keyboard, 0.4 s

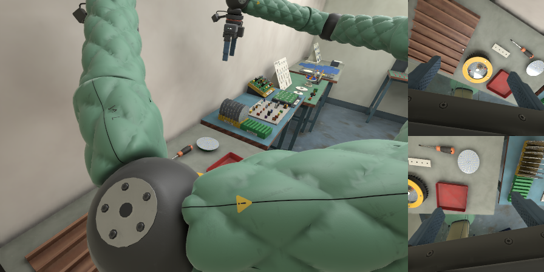R 124 185 955, 0 100 0, 33 0 94, 110. L -198 187 557, 0 100 0, 33 0 94, 110. Base. Camera 658, 5 53 84, 100 -9 0

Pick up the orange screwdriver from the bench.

R> d1 w1 L> d1 r1 w1 B -49 -87 5.7
